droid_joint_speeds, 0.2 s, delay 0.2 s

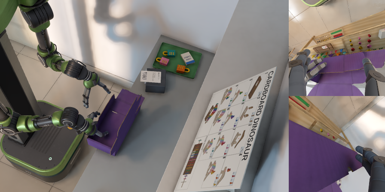R joints -20 -2 119 -5 -76 -106, 504 4 814, 19 65 -73, -79 55 28, 92, tips 0 -54 146, 12 55 147, -12 55 147. L joints -25 -11 140 -36 -100 -98, 422 118 853, 36 -25 -90, 46 88 -6, 126, tips 0 75 146, 12 -74 147, -12 -74 147. Torso joints 506. Base. Camera 998 -696 2471, -18 49 -85, 91 40 4

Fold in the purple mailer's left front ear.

[0.00, 0.00, 0.00, 0.00, 0.00, 0.00, 0.17, 0.000, -0.005, -0.001, 0.000, 0.000, 0.000, 0.000, 0.000, 0.000, 0.49, 0.27, -0.14, 0.60, 0.06, -0.55, 0.00, 0.000, 0.000, 0.000, 0.000, 0.000, 0.000, 0.000, 0.000, 0.000, 0.000, 0.000, 0.000, 0.00]
